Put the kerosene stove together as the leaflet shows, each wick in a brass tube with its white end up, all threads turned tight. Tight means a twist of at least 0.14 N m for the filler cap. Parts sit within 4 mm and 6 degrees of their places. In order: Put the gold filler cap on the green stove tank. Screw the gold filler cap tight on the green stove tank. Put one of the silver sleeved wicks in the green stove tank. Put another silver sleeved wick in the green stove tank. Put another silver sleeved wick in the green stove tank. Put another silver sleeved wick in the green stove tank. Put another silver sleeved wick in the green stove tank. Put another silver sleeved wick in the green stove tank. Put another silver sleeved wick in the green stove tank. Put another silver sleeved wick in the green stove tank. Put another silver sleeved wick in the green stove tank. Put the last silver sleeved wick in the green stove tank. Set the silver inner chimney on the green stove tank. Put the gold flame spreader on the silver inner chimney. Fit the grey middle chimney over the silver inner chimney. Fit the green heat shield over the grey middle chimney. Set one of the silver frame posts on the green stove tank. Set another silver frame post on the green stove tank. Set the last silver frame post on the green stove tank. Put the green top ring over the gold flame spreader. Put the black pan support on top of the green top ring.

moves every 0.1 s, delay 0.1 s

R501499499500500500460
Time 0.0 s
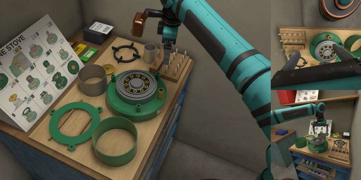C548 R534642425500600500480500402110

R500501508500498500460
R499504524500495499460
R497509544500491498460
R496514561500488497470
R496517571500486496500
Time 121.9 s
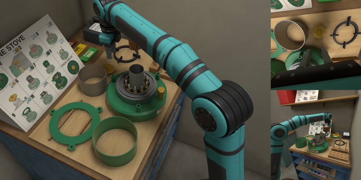C548 R475670454500600499531501595034

R488545515
R496530504
R500515500
R501506499
hold
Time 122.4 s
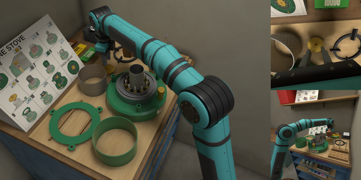C548 R469688462500600500528500596034

hold
hold
hold
R500510499
R500520499
R500526499
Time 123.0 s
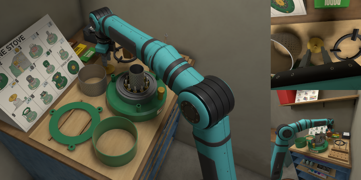C548 R469689462500600500528500596034

R501522499
R501513498
hold
hold
R501499499
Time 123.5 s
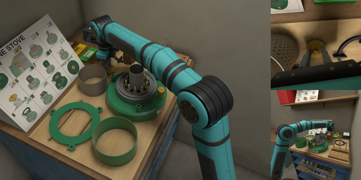C548 R469697462500600500528500596034

hold
hold
R501498499500500500474
hold
hold
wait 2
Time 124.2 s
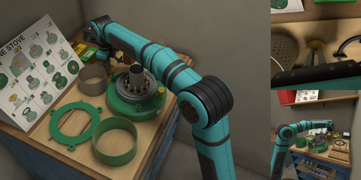C548 R469698462500600500528500596013

R501499499500500500495
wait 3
R501483499
R502466497
R508445489
R515434480
R524431469
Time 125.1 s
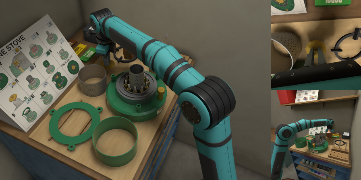C548 R470687460500600500528500596013

R530435461
R535440454
R538444451
R541448448
R542451446
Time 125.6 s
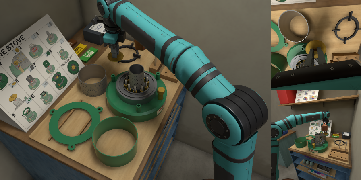C548 R483661444500600500528500596013

R544457443
R544463443
R539477450
R532491459
R520507473
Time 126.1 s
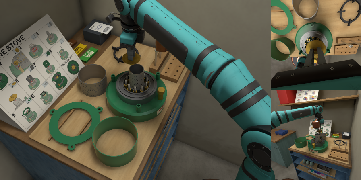C548 R500646422499600500528500596013

R511516485
R504515494
R502508498
hold
hold
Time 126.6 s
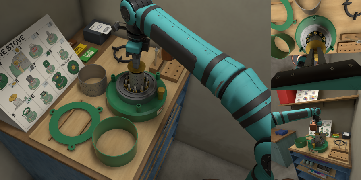C548 R504651417500600500528500596013

hold
R501502499
R501505498
R501508498501500501500
R501508498
R501506499
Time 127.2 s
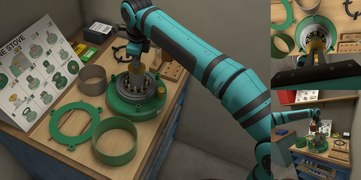C548 R504653417500600500528500596013

hold
hold
hold
R500499499500500500513
hold
